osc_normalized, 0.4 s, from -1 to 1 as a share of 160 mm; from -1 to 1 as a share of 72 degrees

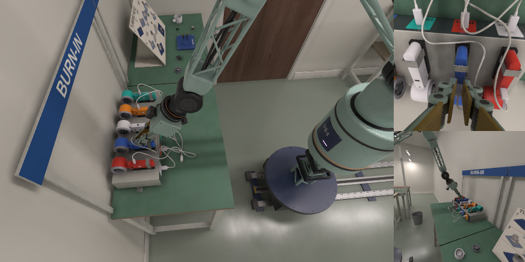R 963 0 154, 62 -4 -78, 7 100 0, 11. Base. Camera 762 434 892, -4 -52 -85, -100 8 -1

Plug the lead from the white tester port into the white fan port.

[-0.001, 0.000, 0.005, 0.000, 0.000, 0.000, 0.72, 0.000, 0.000, 0.000]
